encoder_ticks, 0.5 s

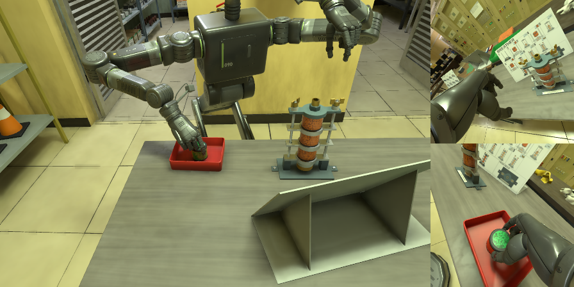R joints 81 87 -84 129 -107 42 -143, 410 -268 48, -7 25 -97, 96 26 0, 35, tips 16 12 125, 15 79 126, 6 45 63, -10 42 56, -22 41 51. L joints 104 46 -51 121 68 -109 62, 474 191 321, 17 0 -99, -99 -2 -17, 33, tips 15 -14 124, 15 -80 125, 6 -43 74, -10 -40 66, -22 -39 59. Torso joints 181. Base. Camera 1150 -391 638, -77 19 -61, 29 95 -7
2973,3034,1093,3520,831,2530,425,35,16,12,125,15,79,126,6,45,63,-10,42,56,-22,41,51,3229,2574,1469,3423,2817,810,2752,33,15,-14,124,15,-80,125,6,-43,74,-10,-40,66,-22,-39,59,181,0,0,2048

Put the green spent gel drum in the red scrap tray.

2972,3034,1092,3519,829,2530,426,41,16,7,125,15,86,126,6,44,64,-10,41,56,-21,40,52,3229,2575,1469,3423,2817,810,2752,33,15,-13,124,15,-80,125,6,-43,75,-11,-40,66,-21,-39,59,181,0,0,2048
